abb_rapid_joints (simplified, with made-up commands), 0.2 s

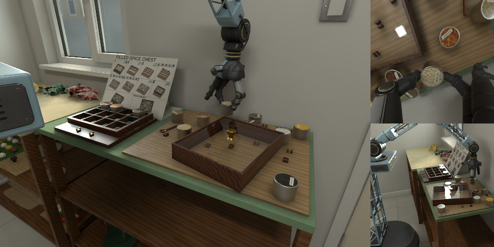R joints 5 56 3 79 -2 45 -74, 855 -35 109, 1 3 -100, 31 95 3, 48, tips 0 -37 175, 30 105 172, 0 35 178, -30 109 169. Torso joints 577. Base. Camera 94 -457 381, 69 60 -40, 66 -76 0
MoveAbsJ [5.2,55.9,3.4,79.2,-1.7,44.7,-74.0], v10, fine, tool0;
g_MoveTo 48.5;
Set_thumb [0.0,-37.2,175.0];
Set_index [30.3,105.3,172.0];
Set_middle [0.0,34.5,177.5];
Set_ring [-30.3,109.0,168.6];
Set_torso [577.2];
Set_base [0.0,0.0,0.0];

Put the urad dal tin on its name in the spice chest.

MoveAbsJ [4.9,51.4,4.9,81.7,-2.9,47.4,-77.9], v300, fine, tool0;
g_MoveTo 33.9;
Set_thumb [0.0,-4.4,164.2];
Set_index [30.3,108.2,169.7];
Set_middle [0.0,-12.2,156.7];
Set_ring [-30.3,101.2,173.5];
